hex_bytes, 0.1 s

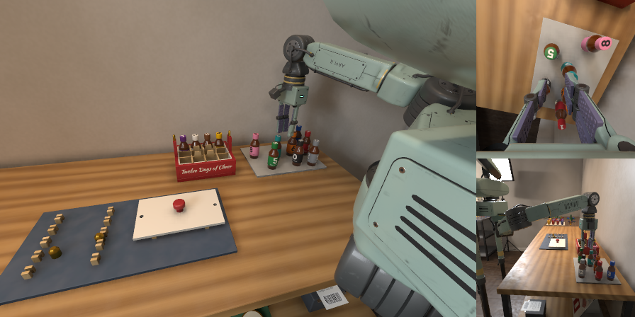R 174 276 691, 0 100 0, -50 0 87, 31. Base. Camera 418, 2 50 87, 100 -3 0

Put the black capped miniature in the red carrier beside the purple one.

7697A581C80C7FE8C0BE9800800800
